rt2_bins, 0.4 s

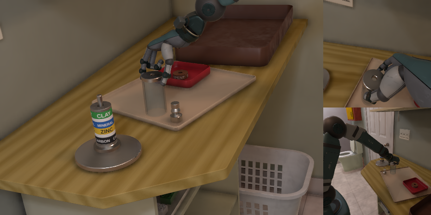R 647 1 103, 28 39 -88, 81 -58 0, 41, tips 15 8 124, 15 85 126, 6 43 74. Base. Camera 374 1159 565, 20 -89 -42, -98 -17 -10

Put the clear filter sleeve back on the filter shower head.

0 128 128 128 128 128 128 203 129 138 127 129 117 127 128 128 126 128 128 128
